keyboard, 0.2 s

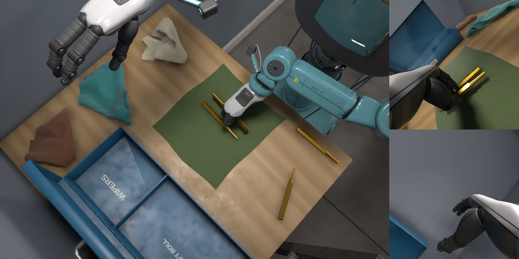R -148 435 228, -47 74 -48, -52 -67 -53, 80, tips 15 -1 124, 21 94 125, 4 95 125. L 118 885 319, 1 100 1, 76 -1 65, 11, tips 15 -34 123, 21 -60 125, 4 -61 125. Base. Camera 1773, 1 96 29, 100 -1 0

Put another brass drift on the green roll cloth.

L> a4 f10 w3 q1 x11
